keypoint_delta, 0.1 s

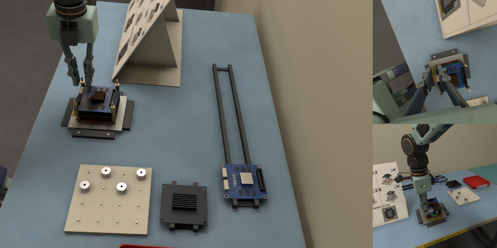R -204 594 688, 0 100 0, 100 0 -1, 18. Base. Camera 675, 7 73 68, 100 -9 0

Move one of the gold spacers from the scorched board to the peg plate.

R500500499518500499482500499 B500500500
